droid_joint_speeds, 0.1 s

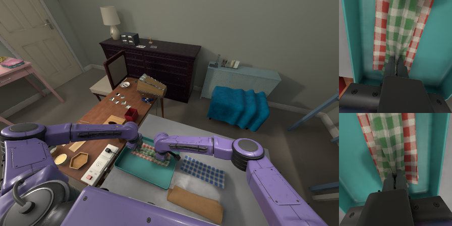R joints 71 -2 75 84 -82 -89 34, 364 111 27, 0 0 -100, 99 -13 0, 8. L joints 82 70 64 118 -89 -73 -24, 387 290 28, 0 -1 -100, -99 13 0, 9. Torso joints 776. Base. Camera 126 18 730, 64 15 -75, 23 -97 0

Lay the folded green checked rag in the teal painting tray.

[-0.01, 0.00, 0.00, -0.06, 0.00, 0.02, -0.07, 0.93, 0.00, -0.05, 0.00, -0.07, 0.03, 0.02, -0.03, 1.00, 0.000, 0.000, 0.000, 0.00]
